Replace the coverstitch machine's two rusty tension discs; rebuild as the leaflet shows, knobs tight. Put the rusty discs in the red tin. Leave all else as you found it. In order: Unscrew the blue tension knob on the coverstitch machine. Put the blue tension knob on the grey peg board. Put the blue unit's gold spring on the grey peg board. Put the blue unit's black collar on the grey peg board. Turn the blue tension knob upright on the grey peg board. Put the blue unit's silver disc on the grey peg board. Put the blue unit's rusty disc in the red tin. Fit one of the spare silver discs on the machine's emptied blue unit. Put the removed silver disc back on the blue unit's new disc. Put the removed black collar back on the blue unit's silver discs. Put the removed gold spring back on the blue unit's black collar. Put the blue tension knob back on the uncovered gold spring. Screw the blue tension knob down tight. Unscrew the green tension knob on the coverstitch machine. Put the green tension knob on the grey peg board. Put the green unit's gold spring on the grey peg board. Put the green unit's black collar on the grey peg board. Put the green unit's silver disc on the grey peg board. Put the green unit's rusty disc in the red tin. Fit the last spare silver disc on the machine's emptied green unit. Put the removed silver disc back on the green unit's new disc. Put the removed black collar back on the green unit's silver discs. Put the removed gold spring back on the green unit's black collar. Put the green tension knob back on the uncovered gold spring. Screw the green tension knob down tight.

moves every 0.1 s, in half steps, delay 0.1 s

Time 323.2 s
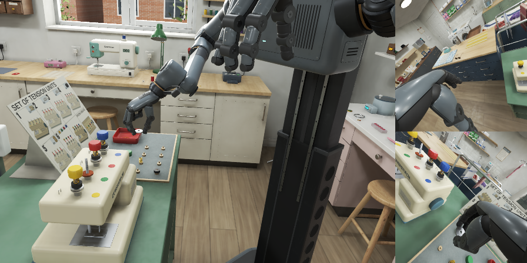C524 R461607486498600499404497471020t517529623i525566624m506565625r487542557e516534575 L523515347500600500577500563096t517513622i529394623m506393625r482393621e620513358

R550576564e561496525
R548576560e558500518
R543574554e554508511
R532574542e544518499
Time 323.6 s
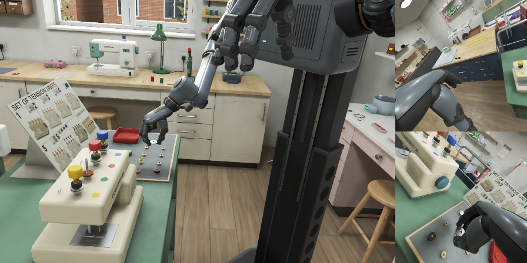C524 R471624499498600499404497471020t517529623i525566624m506565625r487542557e529534579 L523515347500600500577500563096t517513622i529394623m506393625r482393621e620514358

R518572523e531528487
R509562509e518532481
R503550502e510528482
R502532501
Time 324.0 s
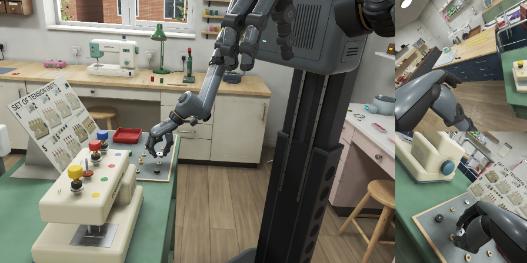C524 R474637502498600499404497471020t517529623i525566624m506565625r487542557e534540576 L523515347500600500577500563096t517513622i529394623m506393625r482393621e620514358

hold
hold
R500500500
hold
hold
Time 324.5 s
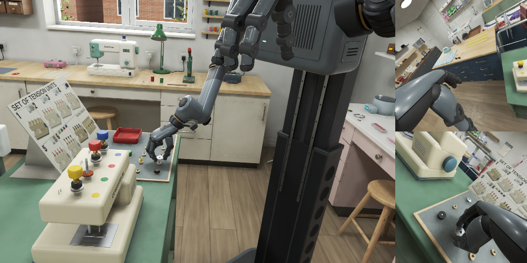C524 R474639502497600499404497471020t517529623i525566624m506565625r487542557e534541575 L523515347500600500577500563096t517513622i529394623m506393625r482393621e620514358

hold
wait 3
R503506500
R504512498
R500514500
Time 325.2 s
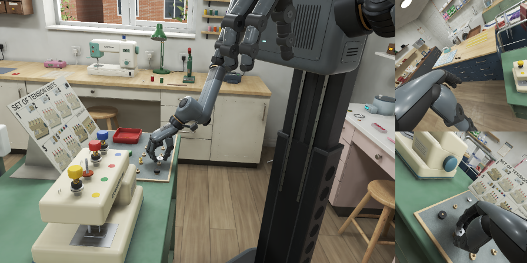C524 R475640502497600498404497471020t517529623i525566624m506565625r487542557e534542575 L523515347500600500577500563096t517513622i529394623m506393625r482393621e620514358

R496514502
R496514502
R499512502t500506499i500497499m500497499
R500508500t500502500i500499500m500499500
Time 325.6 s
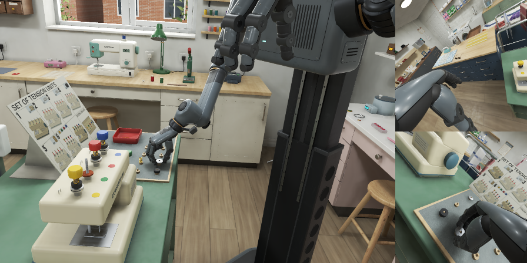C524 R474643502497600499404497471020t517529623i525566624m506565625r487542557e535544573 L523515347500600500577500563096t517513622i529394623m506393625r482393621e620514358

Rt500499500i500501500m500501500
Rt500499500i500502500m500501500
Rt500498500i500502500m500502500
R500500500t500498500i500503500m500503500
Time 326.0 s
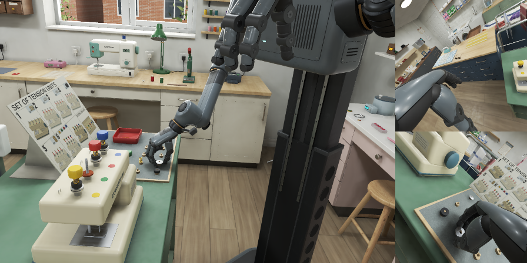C524 R474643502497600499404497471024t516527624i525568624m506567625r487542557e535544573 L523515347500600500577500563096t517513622i529394623m506393625r482393621e620514358

Rt500494500i501505500m500506500r500499501
Rt500493500m500506500r500499505
Rt501493500
Rr500499506
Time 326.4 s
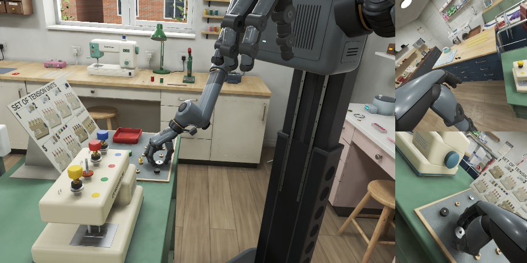C524 R474643502497600499404497471035t517521624i526572624m506573625r487541561e535544573 L523515347500600500577500563096t517513622i529394623m506393625r482393621e620514358

Rt500498499r500499505
Rt500501500
Rr500500502
Rr500500501
hold
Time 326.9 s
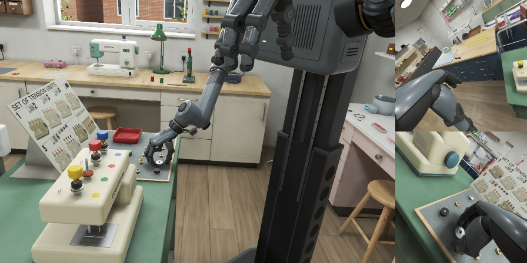C524 R474643502497600499404497471036t517520624i526573624m506573625r487540566e535544573 L523515347500600500577500563096t517513622i529394623m506393625r482393621e620514358

Rt500501500
hold
R500498500
R500484500
R500466500
R500440500
R498416499e480448532
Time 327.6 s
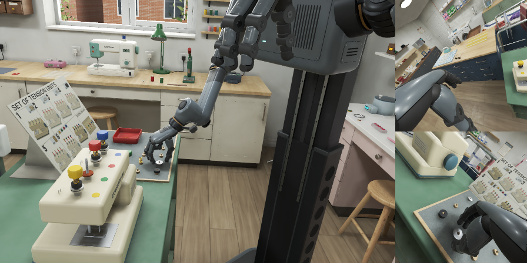C524 R474638502497600499404497471036t517520624i526573624m506573625r487540566e534540576 L523515347500600500577500563096t517513622i529394623m506393625r482393621e620514358

R492402487e467444530
R481402475t500501500m500499499e460456519
R465410456i500499500e450476502
R454422441m500499500e441494486
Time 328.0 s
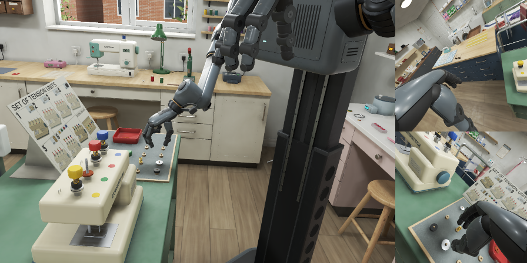C524 R471618498498600498404497471035t517521624i526573624m506573625r487540566e526531580 L523515348500600500578500563096t517513622i529394623m506393625r482393621e620514358

R449428433e437506475
R449430433e436510470
R448428432e438514464
R449428433e438514459
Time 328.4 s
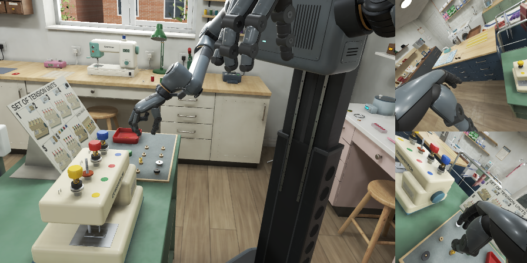C524 R460603484498600499404497471034t517521624i526572624m506572625r487540566e512533574 L523515347500600500577500563096t517513622i529394623m506393625r482393621e620514358

R450430431e438514452
R450432431e440516446
R452436425e440520436
R458444417e439524426
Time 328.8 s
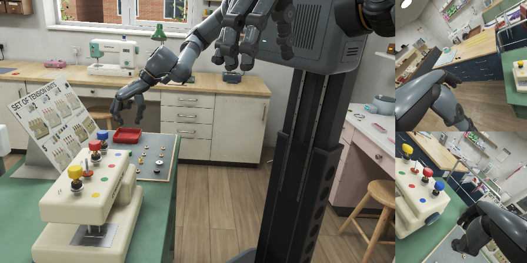C524 R449588470498600499404498471034t517521624i526572624m506572625r487540566e499536562 L523515347500600500577500563096t517513622i529394623m506393625r482393621e620513358

R466454408e443526414
R472460400e450526404
R483474395e458522400
R492484392
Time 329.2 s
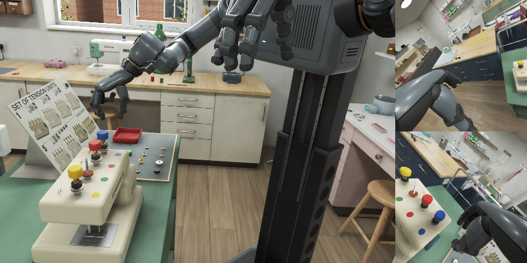C524 R442578447498600499404498471034t517521624i526572624m506572625r487540566e488542542 L523515347500600500577500563096t517513622i529394623m506393625r482393621e620513358

R498492391
R501496391
R502500392
R502500392
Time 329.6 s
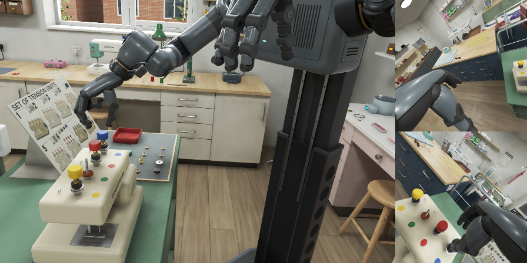C524 R442577426498600500404498471034t517521624i526572624m506572625r487540566e483544519 L523515347500600500577500563096t517513622i529394623m506393625r482393621e620513358

R501510403
R501520418
R500530451e503496458
R501530481
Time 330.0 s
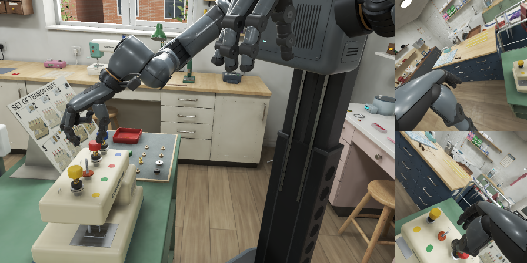C524 R442580406498600500404498471034t517521624i526572624m506572625r487540566e484543502 L523515347500600500577500563096t517513622i529394623m506393625r482393621e620513358

R499522502 L499498504
R498508506
hold
hold
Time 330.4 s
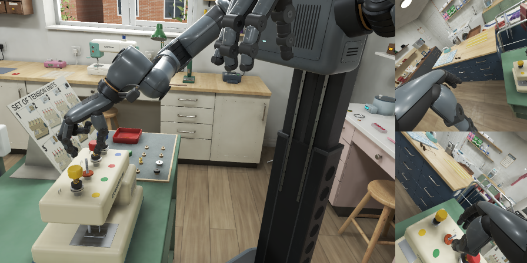C524 R442584406497600499404497471034t517521624i526572624m506572625r487540566e484544503 L523515348500600500577500563096t517513622i529394623m506393625r482393621e620513358

R502500497 L502500497
hold
R500500500 L500500500
hold
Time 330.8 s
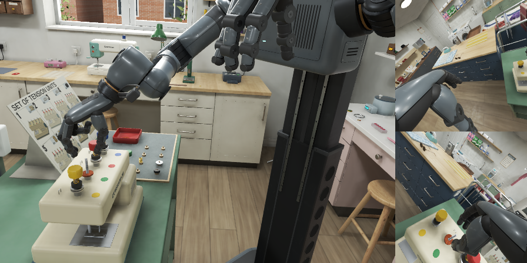C524 R442584405497600499404497471034t517521624i526572624m506572625r487540566e484544502 L523515347500600500578500563096t517513622i529394623m506393625r482393621e620513358

hold
hold
R499510502
R499522502
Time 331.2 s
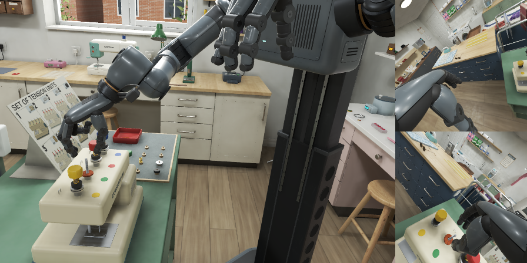C524 R442584405497600499404497471034t517521624i526572624m506572625r487540566e484544503 L523515347500600500577500563096t517513622i529394623m506393625r482393621e620513358

R499536502
R499546502
R500548500
R502544501
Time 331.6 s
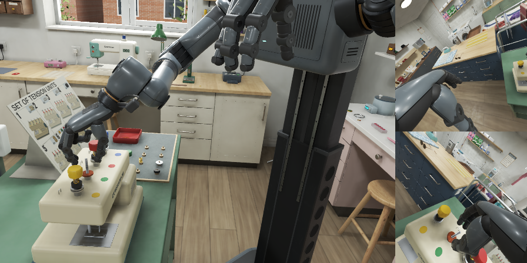C524 R441592406497600499404497471034t517521624i526572624m506572625r487540566e486546502 L523515347500600500577500563096t517513622i529394623m506393625r482393621e620513358

R502534501
R500524500
hold
hold
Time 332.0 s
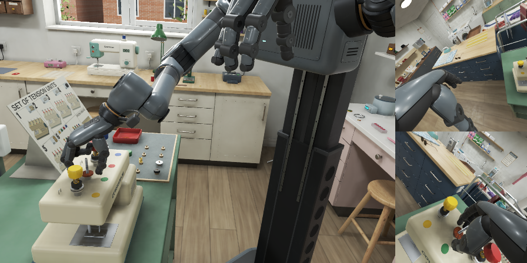C524 R442599406497600499404497471034t517521624i526572624m506572625r487540566e487547502 L523515347500600500577500563096t517513622i529394623m506393625r482393621e620513358

hold
Rt500505500i500496500m500495500
hold
Rt500505500i500496500m500494500
Rt500504500i500496500m500494500
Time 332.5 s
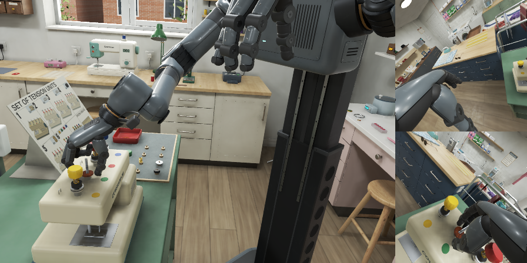C524 R442599406497600499404497471026t517525624i525568624m506568625r487540566e487547502 L523515347500600500577500563096t517513622i529394623m506393625r482393621e620513358

Rt500504500i500496500m500494500
Rt500501500i500498500m500494500
Rm500499500
Rt500506498i500498499m500498498r500500499
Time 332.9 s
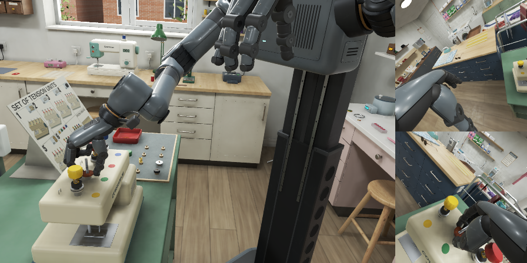C524 R441599406497600499404497471021t517526624i525566625m506562625r487540566e487547502 L523515347500600500577500563096t517513622i529394623m506393625r482393621e620513358

Rt500508498i500497499r500500497
Rt500507499i500498500
Ri500497499m500497499r500500497
Rr500500497
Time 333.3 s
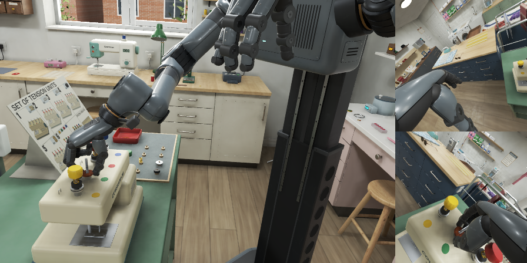C524 R441599406497600499404497471020t517528624i525566625m506563624r487540564e487547502 L523515347500600500577500563096t517513622i529394623m506393625r482393621e620513358

hold
Rt501506498r500500497
Ri500497500r500501498
R500492500t501507498r500501498
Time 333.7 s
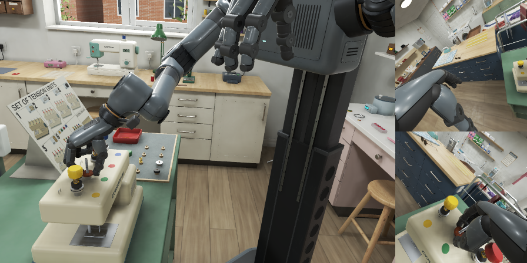C524 R441599406497600499404497471020t517528624i525566624m506563624r487540560e487547502 L523515347500600500577500563096t517513622i529394623m506393625r482393621e620513358

R502478501
R500464500i500496499r500501499
R500454500r500501499e486486502
R500450500r500501499
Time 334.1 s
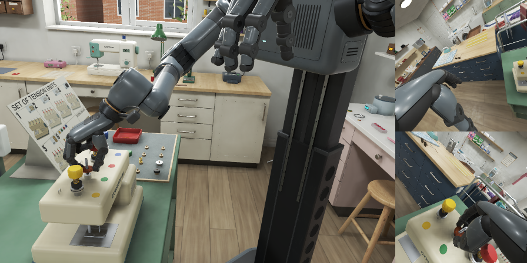C524 R442593406497600499404497471020t517528623i525566625m506563624r487542559e486546503 L523515347500600500577500563096t517513622i529394623m506393625r482393621e620513358

R500450500
R500448510500502500500m500496499r500500499
R500440524500506500500t501507499
R499452553500512500500t501508499i500496499
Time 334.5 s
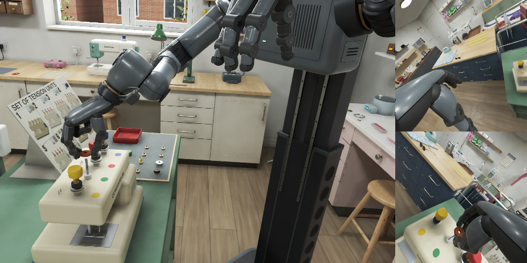C524 R442582407497600499404497472019t517528623i525566625m506563625r487542558e484544505 L523515347500600500577500563096t517513622i529394623m506393625r482393621e620513358

R499476585500518500500r500501499e497506564
R498498608501522498500e504510581
R496502617501526498500e513510587 L498498503
R496502617501526498500
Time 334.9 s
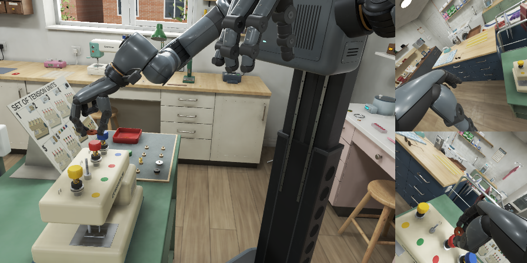C524 R441577429497600499401497488019t517528624i525566625m506563625r486543557e485546520 L523515347500600500577500563096t517513622i529394623m506393625r482393621e620513358

R500504612501524498500 L503500500
R498508611503524500500
R497512613502524501500
R495518611502522501500e531490585
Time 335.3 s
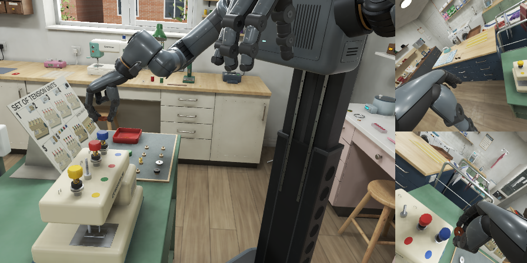C524 R441578449497600499400497503019t517528624i525566625m506563625r486543557e491547538 L523515347500600500578500563096t517513622i529394623m506393625r482393621e620513358

R493524612501520498500e534484584 L499498502
R492530609501518498500e539482581
R492538606500516500500
R491542604502514501500
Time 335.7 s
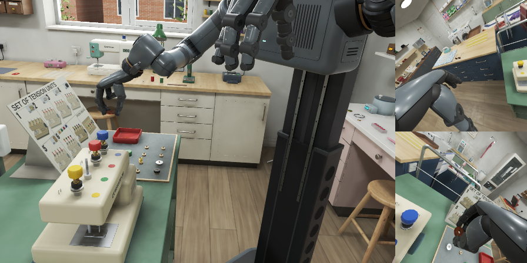C524 R440584473497600500401498517019t517528624i525566625m506563625r486543557e499543556 L523515347500600500577500563096t517513622i529394623m506393625r482393621e620513358

R491544604503514500500
R490544602503512500500
R490546602500512500500e543472554
R490546602500514500500e540472547
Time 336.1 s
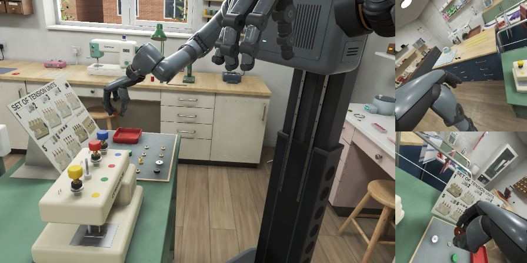C524 R438593495498600501404498526019t517528624i525566625m506563625r486543557e509538569 L523515347500600500577500563096t517513622i529394623m506393625r482393621e620513358

R490546602502514501500e540476540
R488546601502512501500e540480533 L500500500
R489546600500512500500e538482529
R491546601500512500500e534486524
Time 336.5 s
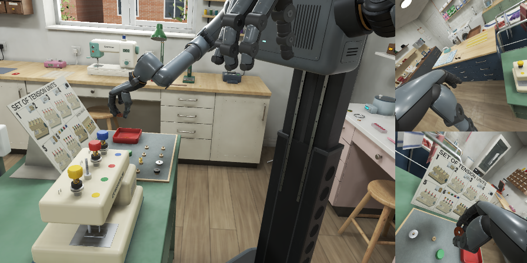C524 R435603517498600501407498535019t517528624i525566625m506563625r486543557e517533576 L523515347500600500577500563096t517513622i529394623m506393625r482393621e620513358

R490546602502514501500e531488519
R490546602502514501500e527492514
R491546601500512500500e525496510
R490548598500512500500e520500507
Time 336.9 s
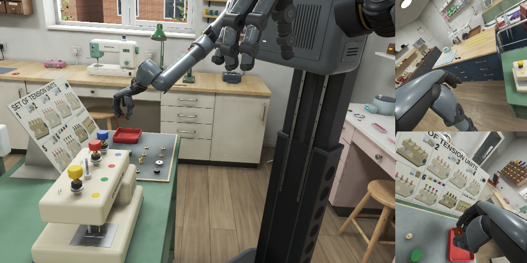C524 R433614541498600501411498545019t517528624i525566625m506563625r486543557e523531579 L523515347500600500577500563096t517513622i529394623m506393625r482393621e620513358

R490550591502512501500e514506500
R492556570502510501500
R497564539
R500560517
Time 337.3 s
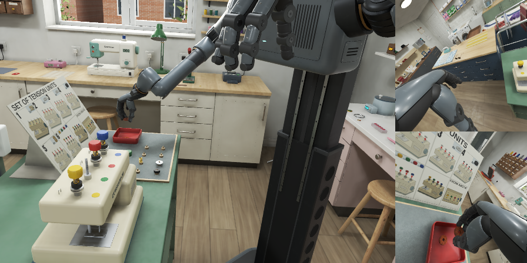C524 R431627556498600502414498551019t517528624i525566625m506563625r486543557e525535577 L523515348500600500578500563096t517513622i529394623m506393625r482393621e620513358

R499548504
R500532500
hold
R501502498
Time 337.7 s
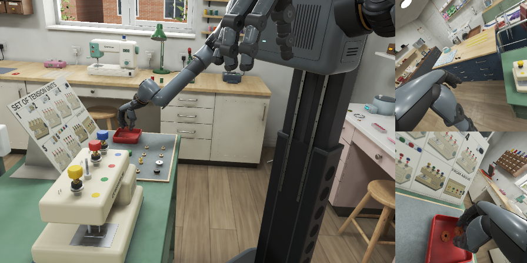C524 R431634557498600502414497551019t517528624i525566625m506563625r486543557e525540574 L523515347500600500577500563096t517513622i529394623m506393625r482393621e620513358

hold
hold
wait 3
R503510502
R506520502
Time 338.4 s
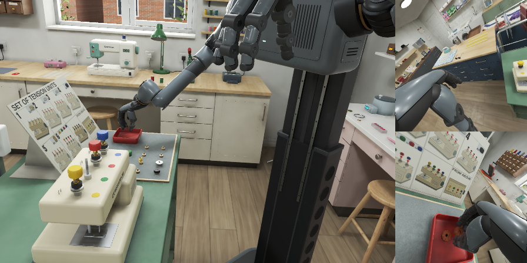C524 R431634557498600502414497551019t517528624i525566625m506563625r486543557e525540574 L523515347500600500577500563096t517513622i529394623m506393625r482393621e620513358

R508528503
R507530505
R503528502e497512491
R502520501t501506498i500497499m500498499e494508491
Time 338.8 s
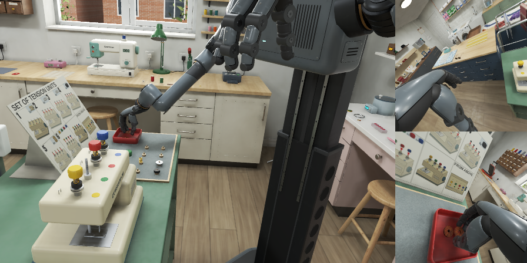C524 R433640558498600502414497551019t517528624i525566625m506563625r486543557e525544572 L523515347500600500577500563096t517513622i529394623m506393625r482393621e620514358

R500512500t500502500i500499500m500499500e496504495
Rt500499500i500501500m500501500
Rt500499500i500501500m500501500
Rt500498500i500502500m500502500
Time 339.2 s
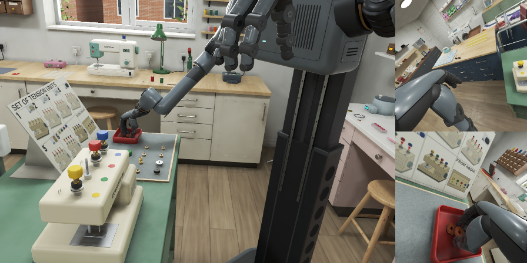C524 R432642558498600502414497551022t517527624i525567625m506564625r486543557e524544571 L523515347500600500577500563096t517513622i529394623m506393625r482393621e620513358

Rt500498500i500503500m500503500
Rt500495500i501506500m500507500r500499501
Rt500494500m500508500r500499505
Rt500496500i500503500
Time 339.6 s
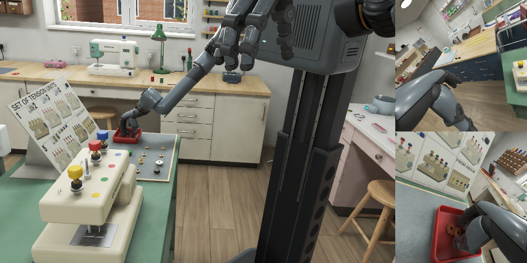C524 R432642558498600502414497551030t517523624i526571625m506569625r486543557e524544571 L523515347500600500577500563096t517513622i529394623m506393625r482393621e620513358

Rr500499505
Rr500499505
hold
Rr500499503
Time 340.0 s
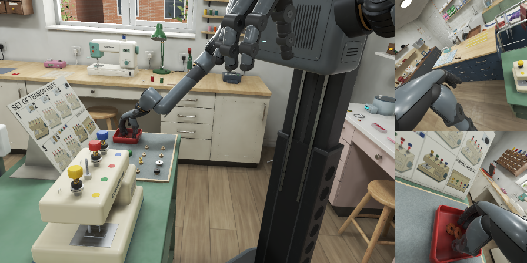C524 R432642558498600502414497551036t517520624i526573625m506573625r487541565e524544571 L523515347500600500577500563096t517513622i529394623m506393625r482393621e620513358

Rr500499502
hold
hold
R500484500
R500466500
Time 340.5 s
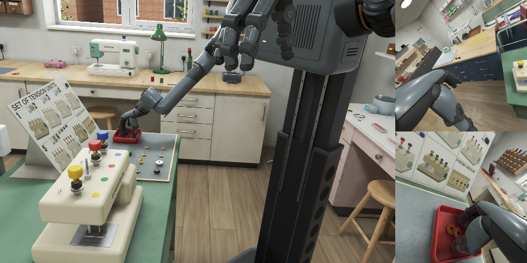C524 R432641558498600502414497551036t517520624i526573625m506573625r487540567e525543571 L523515347500600500577500563096t517513622i529394623m506393625r482393621e620513358

R498442499
R498430489500496500500t500501500i500499500m500499500
R497448452500484500500
R496476414498470499500e483488503
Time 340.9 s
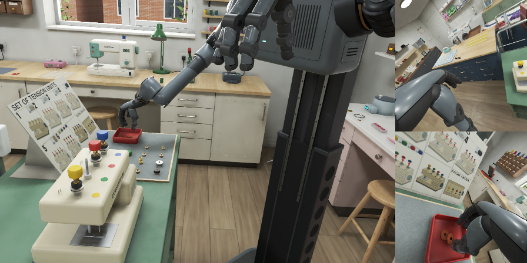C524 R432629551497600501410497544034t517521624i526572625m506572625r487540567e525537577 L523515348500600500578500563096t517513622i529394623m506393625r482393621e620513358

R494492393500464500500e474500492
R493498391500462500500e471508485
R493500391498462499500e469512481
R493500391500462500500e466510479
